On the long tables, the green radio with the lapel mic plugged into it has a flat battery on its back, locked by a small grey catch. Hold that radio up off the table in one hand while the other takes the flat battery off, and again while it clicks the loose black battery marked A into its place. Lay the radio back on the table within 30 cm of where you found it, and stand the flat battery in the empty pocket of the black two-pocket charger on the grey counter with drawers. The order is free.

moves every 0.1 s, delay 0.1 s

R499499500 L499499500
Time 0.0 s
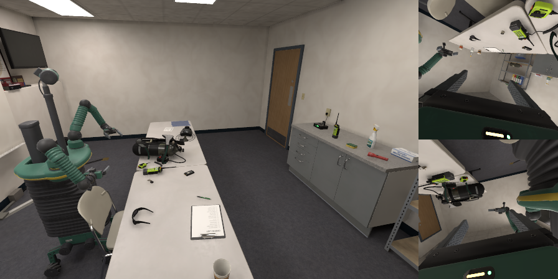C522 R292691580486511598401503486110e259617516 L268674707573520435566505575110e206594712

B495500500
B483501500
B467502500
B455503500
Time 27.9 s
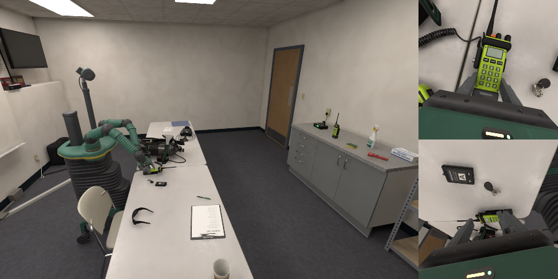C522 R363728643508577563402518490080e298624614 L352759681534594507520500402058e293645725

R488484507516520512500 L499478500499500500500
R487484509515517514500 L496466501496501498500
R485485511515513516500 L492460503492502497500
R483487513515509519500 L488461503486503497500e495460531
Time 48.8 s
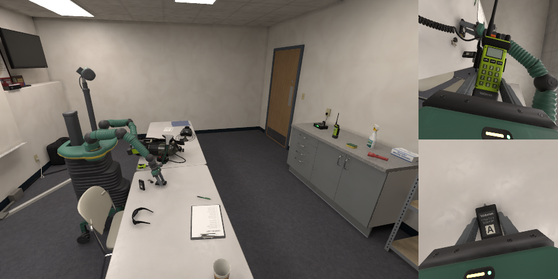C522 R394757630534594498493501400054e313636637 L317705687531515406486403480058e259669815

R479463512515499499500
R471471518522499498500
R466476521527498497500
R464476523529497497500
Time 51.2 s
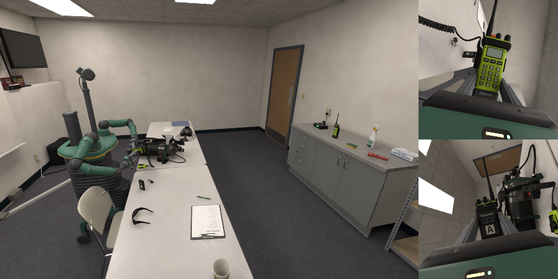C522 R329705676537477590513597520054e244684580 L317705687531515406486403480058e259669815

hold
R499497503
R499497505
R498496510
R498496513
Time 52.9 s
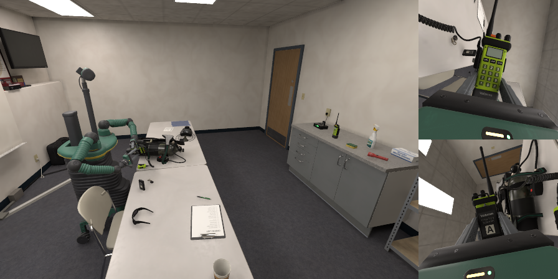C522 R325704684539477589514597519054e241687581 L316705687529515406486403480058e260667815

R498498502
R500498502
R502498500
R502498498
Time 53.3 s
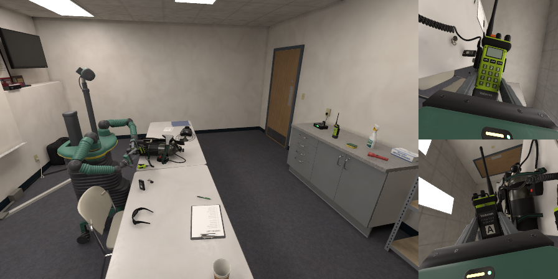C522 R326704684537477590514597519054e243687581 L317705687531515406486403480058e260668815

R501498497
R500498496
hold
hold
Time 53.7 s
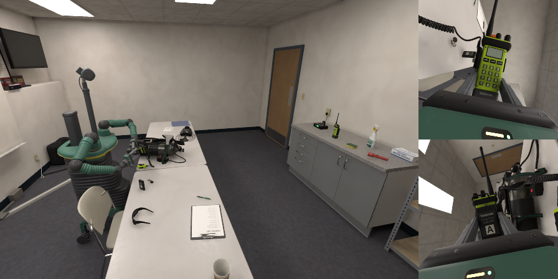C522 R327704683537477590514597519054e244686581 L317705686531515406486403480058e260669815

R499499498
hold
hold
R499498498
R499498499500500500522
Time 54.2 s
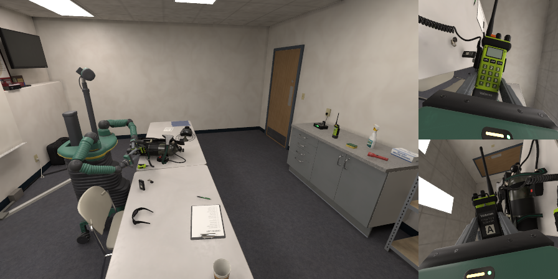C522 R327704683537477590514597519054e244686581 L317705686531515406486403480058e260669815

R499498501
R499498503
hold
hold
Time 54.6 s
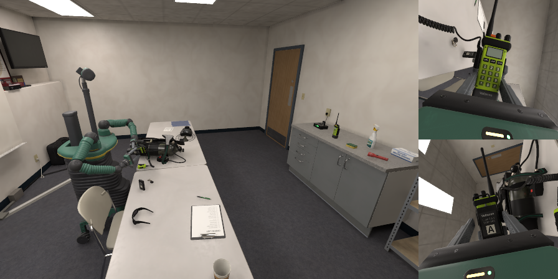C522 R327704684537477590514597519076e244686581 L317705687531515406486403480058e259669815

R497499498
R495500494
R492503484499500500500
R491505474497500502510
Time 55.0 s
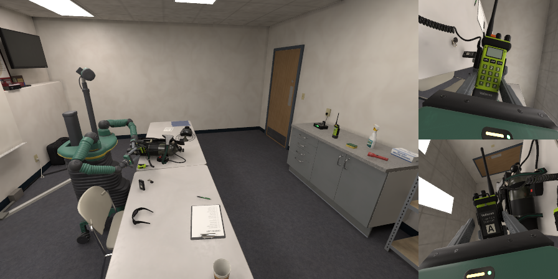C522 R326704682537477590513597519076e242685580 L317705687531515406486403480058e259669815

R495505470493500506500
R501505473490499509500
R502502484492499506500
Le502495500
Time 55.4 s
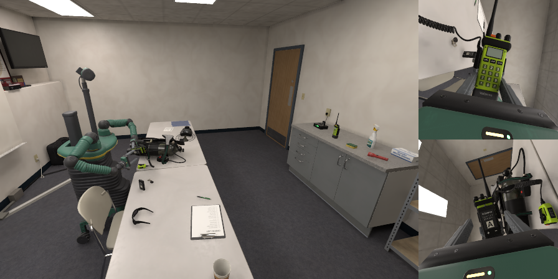C522 R325707670538490592504599509086e241671576 L317705687531515406486403480058e259669815

R499498500 Le505491498
R500498499499500501500
R506500492492500508500 L500498500500500499500e505493498
R512502485484500515500 L502501499503500498500e506494497
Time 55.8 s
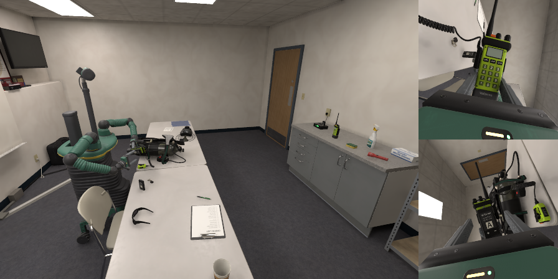C522 R326707669538494592502600506086e242666575 L317705687531515406486403480058e261666815

R516502481479500518500 L510507496509500498500e513489493
R517502480478500518500 L517514493515500499500e522486485
R516502480479499518500 L525521490521500499500
R516501479479500518500 L531525488525499498500
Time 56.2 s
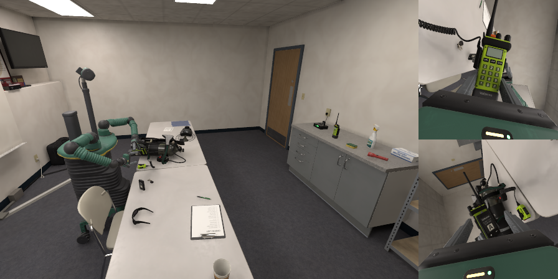C522 R333709660534530589476594477086e254636579 L323710684531530410486408464058e270658808

R515501478479500518500 L533526488527499498500e541460454
R514501477479500518500 L532526490528499498500e541448439
R514500477479499518500 L533525490529500498500e535443426
R514499477479500518500 L534524491529499498500e527451415
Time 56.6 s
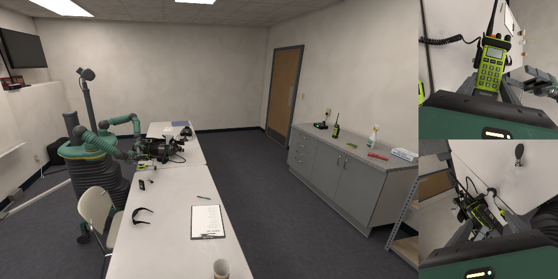C522 R340710651521563575453574452086e269613595 L337723678532563429485429431058e287638783

R513500477479501518500 L536522491528499497500e519472420
R511500478480504517500 L537520492528499497500e516501432
R510503480482509514500 L535520492528499497500e515520437
R508506482483515510500 L534520492527499497500e511528434
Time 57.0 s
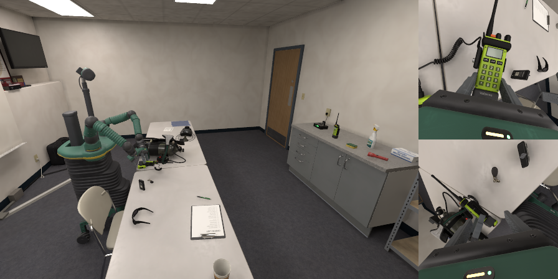C522 R346711641505584554436544437086e280605611 L351734674533586461485464408058e294635754

R505508483484519507500 L530519493525500497500
R503509484486522506500 L524519495521500497500
R503510484486523505500 L516518498514500497500
R504510485485523504500 L509518501507500498500
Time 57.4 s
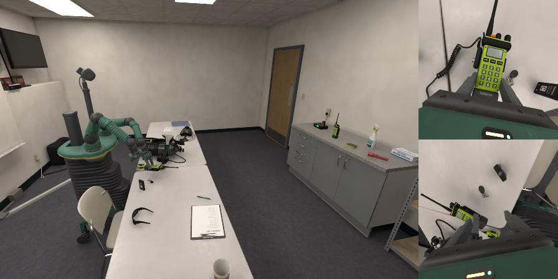C522 R349715633507594533416523451086e283601621 L363744670533594491485496401058e295649730

R503509486485523504500 L504517503503500498500
R503508486486523505500 L501517503
R502508484486523505500 L499516502
R503509483485523505500 L499514502
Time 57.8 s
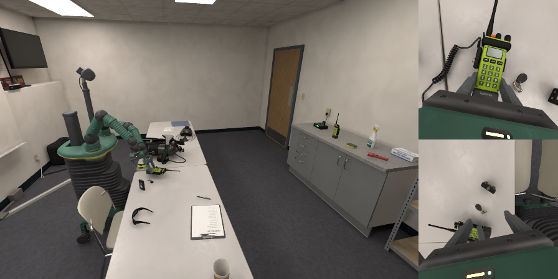C522 R351720627507599511403509479086e288600632 L364753670534594495485500401058e294655726

R502509484485523505500 L499510501
R502508485485523505500 L499505501
R501508485486523504500
R501508485486523504500 L499499501500500500532
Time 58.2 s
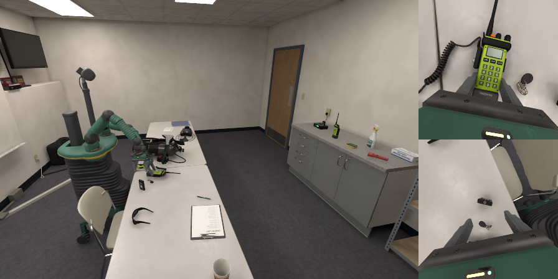C522 R353724620499599489401501511086e296604644 L364759670534594495485500401058e294658725

R500507485486522505500
R501506487487520505500e521526517
R501505491490516503500e516521511
R500503494493510502500e511516507 L498498501
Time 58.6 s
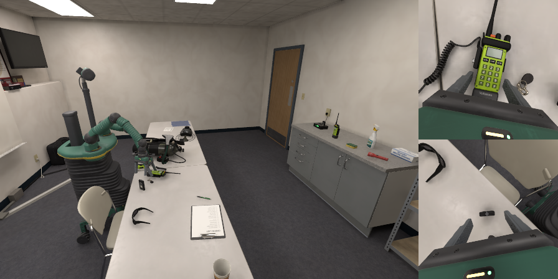C522 R353727614487596474409499541086e304613651 L365758670534594495485500401090e293659725

R498500497496505501500 L495491501
L492482502
L489470502e502475512
L486463503e502470512
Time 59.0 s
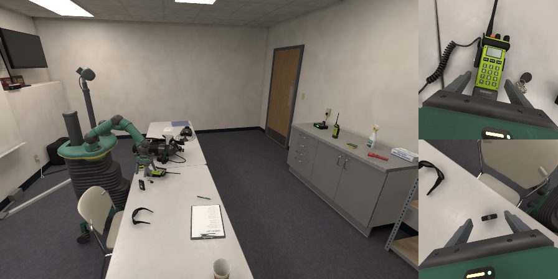C522 R353728613483594470412500547086e305615652 L363754670534594495485500401090e294652728

L487466502e500473509
L490476502e499482506
L494487501e500494502
hold
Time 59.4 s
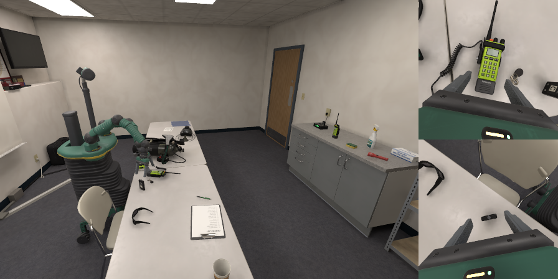C522 R353728613484594470412500547086e305615652 L358743671535594495485500401090e294643731

hold
hold
hold
R499505500500500500494 L498491501
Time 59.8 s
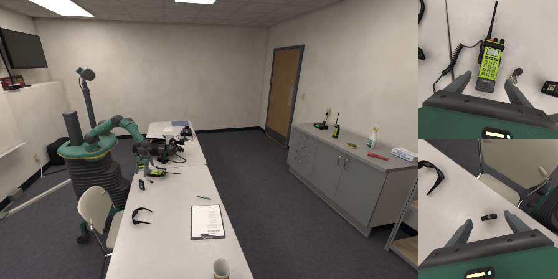C522 R353728613484594470412500547086e305615652 L358742671534594495485501401090e294643731

R499513500 L499482501
R498521500 L499469501
R498527500500500499500 L498460503
R499527500 L494457509500499500500
